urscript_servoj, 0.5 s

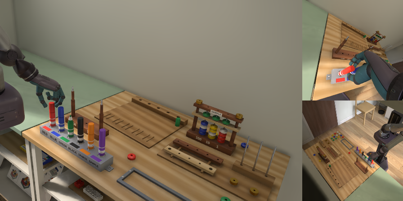R joints -83 49 -41 138 62 -10 21, 349 124 138, 3 -2 -100, 88 -47 3, 25, tips 14 27 124, 24 67 126, 6 67 125, -10 40 63, -21 39 56. Torso joints 762. Base. Camera -161 -701 616, 75 51 -42, 60 -79 11
servoj([-1.4493, 0.8615, -0.7163, 2.4039, 1.0862, -0.1679, 0.3591])
rq_move(189)
set_thumb([0.014, 0.027, 0.124])
set_index([0.024, 0.067, 0.126])
set_middle([0.006, 0.067, 0.125])
set_ring([-0.010, 0.040, 0.063])
set_little([-0.021, 0.039, 0.056])
set_torso([0.762])
set_base([0.000, 0.000, 0.0000])

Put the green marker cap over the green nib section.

servoj([-1.4822, 0.8137, -0.8719, 2.4076, 1.0681, -0.0756, 0.2729])
rq_move(167)
set_thumb([0.015, 0.023, 0.124])
set_index([0.024, 0.071, 0.126])
set_middle([0.007, 0.071, 0.125])
set_ring([-0.010, 0.040, 0.066])
set_little([-0.022, 0.040, 0.058])
